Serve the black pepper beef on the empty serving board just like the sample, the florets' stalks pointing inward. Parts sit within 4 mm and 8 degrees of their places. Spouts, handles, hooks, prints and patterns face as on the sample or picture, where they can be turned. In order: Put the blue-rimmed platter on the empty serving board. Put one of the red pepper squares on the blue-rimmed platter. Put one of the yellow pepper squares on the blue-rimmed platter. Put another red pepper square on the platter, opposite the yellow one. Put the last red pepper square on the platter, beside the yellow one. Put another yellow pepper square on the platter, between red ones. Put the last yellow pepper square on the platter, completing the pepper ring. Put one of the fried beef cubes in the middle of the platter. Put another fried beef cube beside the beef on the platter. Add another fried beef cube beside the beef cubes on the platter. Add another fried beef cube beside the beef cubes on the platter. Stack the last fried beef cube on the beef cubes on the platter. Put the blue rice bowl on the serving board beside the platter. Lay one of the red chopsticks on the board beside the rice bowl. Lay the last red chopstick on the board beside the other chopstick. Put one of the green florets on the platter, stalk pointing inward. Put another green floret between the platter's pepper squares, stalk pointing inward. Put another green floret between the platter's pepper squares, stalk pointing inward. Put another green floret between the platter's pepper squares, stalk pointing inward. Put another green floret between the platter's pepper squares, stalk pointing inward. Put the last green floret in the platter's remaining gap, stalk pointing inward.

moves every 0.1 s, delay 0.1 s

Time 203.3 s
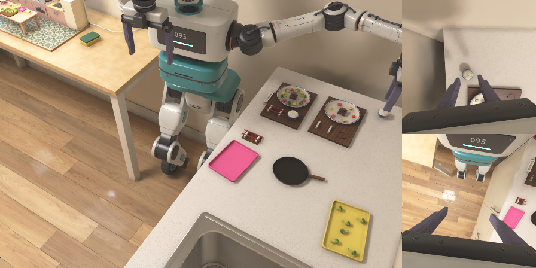C547 R460682505500600500591500459128e421631567 L670734502499600501463500407053e621675557

L500511502
L498506501
hold
hold
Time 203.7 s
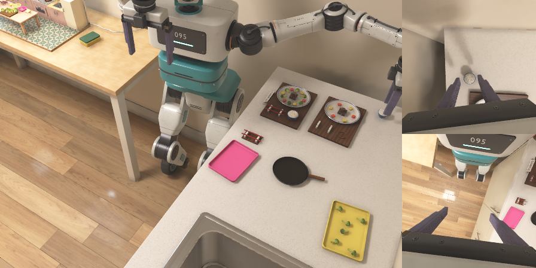C547 R460682505500600500591500459128e421631567 L670738503500600500464500407053e621676559

L498504500
L496508500500499500500
L497510500
L499511500
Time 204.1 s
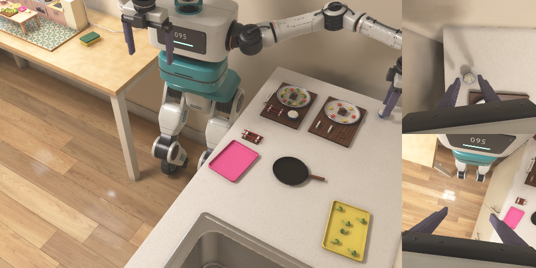C547 R460682505500600500591500459128e421631567 L669740503500600500464500407053e621677560

L500510500
L500508500
L500505500
L500503499
